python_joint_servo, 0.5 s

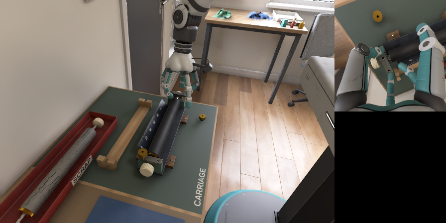R joints 19 36 113 18 36 -52, 518 -109 85, 0 19 -98, 95 30 6, 55, tips 0 -37 146, 89 -29 145, 17 24 144, -22 33 147, -90 -29 145. Torso joints 727. Base. Camera 398 515 495, 19 -77 -61, -96 -27 4
arm.servo_j([0.334, 0.626, 1.966, 0.318, 0.635, -0.909])
arm.gripper.move(0.055)
arm.move_thumb(0.000, -0.037, 0.146)
arm.move_index(0.089, -0.029, 0.145)
arm.move_middle(0.017, 0.024, 0.144)
arm.move_ring(-0.022, 0.033, 0.147)
arm.move_little(-0.090, -0.029, 0.145)
torso.move(0.727)
base.move(0.000, 0.000, 0.000)

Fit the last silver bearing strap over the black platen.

arm.servo_j([0.335, 0.632, 1.966, 0.320, 0.629, -0.914])
arm.gripper.move(0.040)
arm.move_thumb(0.000, -0.029, 0.143)
arm.move_middle(0.018, 0.024, 0.144)
arm.move_ring(-0.017, 0.021, 0.144)
